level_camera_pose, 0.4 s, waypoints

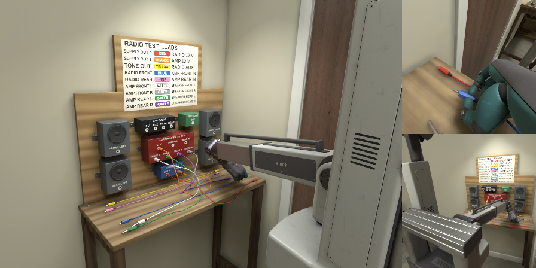R 210 542 1267, 20 88 43, 84 7 -54, 0, tips 18 38 104, 19 57 102, 7 31 73, -8 28 67, -16 30 57. Base. Camera 1419, 1 24 97, 100 -2 0
R552635567520588543584507446000t500500500i500500500m500500500r500500500l500500500 B500500500

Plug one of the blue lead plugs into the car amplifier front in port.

R553634567521588543584507446000t501513490i503488492m500501496r500501496l500500499
